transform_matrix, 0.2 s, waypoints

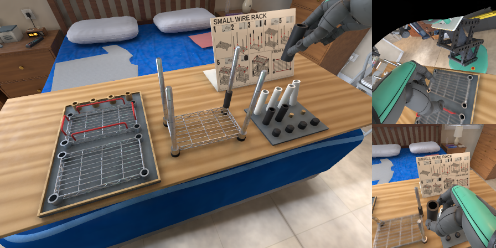R 544 -182 520, 10 55 -83, 99 -17 0, 10, tips 15 28 124, 15 63 126, 6 44 65, -10 42 58, -22 41 52. L 384 434 497, 0 -1 -100, 38 93 0, 28, tips 15 -17 125, 15 -77 125, 6 -44 74, -10 -40 66, -21 -39 59. Base. Head 6 39. Camera 145 8 682, 68 8 -73, 10 -100 -1
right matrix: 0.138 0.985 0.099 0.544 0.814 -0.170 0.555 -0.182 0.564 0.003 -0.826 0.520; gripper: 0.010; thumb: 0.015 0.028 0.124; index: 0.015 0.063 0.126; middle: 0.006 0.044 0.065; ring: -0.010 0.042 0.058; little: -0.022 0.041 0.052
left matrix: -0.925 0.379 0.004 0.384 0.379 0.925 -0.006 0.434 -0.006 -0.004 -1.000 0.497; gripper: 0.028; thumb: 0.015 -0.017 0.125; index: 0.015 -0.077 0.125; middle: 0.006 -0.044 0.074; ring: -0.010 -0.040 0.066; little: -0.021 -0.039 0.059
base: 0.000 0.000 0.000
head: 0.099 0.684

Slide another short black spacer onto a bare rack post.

right matrix: 0.132 0.986 0.099 0.546 0.817 -0.165 0.552 -0.161 0.561 0.008 -0.828 0.507; gripper: 0.000; thumb: 0.015 0.037 0.123; index: 0.016 0.055 0.124; ring: -0.010 0.041 0.058; little: -0.021 0.041 0.053
left matrix: -0.926 0.379 0.004 0.384 0.379 0.926 -0.006 0.434 -0.007 -0.004 -1.000 0.497; ring: -0.009 -0.040 0.067
